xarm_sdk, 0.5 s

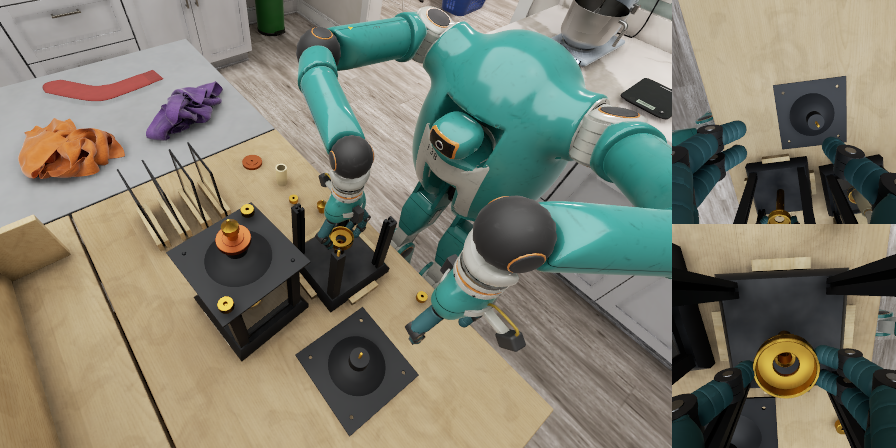R 485 1 124, 0 0 -100, -100 1 0, 48, tips 0 -32 145, 12 33 147, -12 33 146. L 537 280 267, 0 0 -100, 98 -20 0, 64, tips 0 42 146, 12 -40 147, -12 -40 147. Base. Camera 805 316 770, -41 -43 -80, -78 62 7
right.set_servo_cartesian([484.6, 1.4, 123.6, 179.9, -0.1, -90.4])
right.set_gripper_position(325)
right.move_thumb(0.0, -32.0, 145.5)
right.move_index(11.5, 33.2, 146.5)
right.move_middle(-11.5, 33.4, 146.5)
left.set_servo_cartesian([536.5, 280.3, 266.9, 179.9, -0.1, 78.2])
left.set_gripper_position(434)
left.move_thumb(0.0, 41.7, 145.7)
left.move_index(11.5, -39.8, 146.8)
left.move_middle(-11.5, -39.8, 146.8)
base.move(0.0, 0.0, 0.0)

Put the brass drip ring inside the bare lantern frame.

right.set_servo_cartesian([485.5, 1.2, 95.3, 179.7, -0.2, -90.4])
right.set_gripper_position(226)
right.move_thumb(0.0, -20.1, 142.8)
right.move_index(11.5, 23.0, 144.5)
right.move_middle(-11.5, 25.5, 145.4)
left.set_servo_cartesian([536.6, 280.2, 266.7, 179.9, -0.1, 78.2])
left.set_gripper_position(435)
left.move_thumb(0.0, 41.4, 145.7)
left.move_index(11.5, -40.0, 146.9)
left.move_middle(-11.5, -40.0, 146.9)
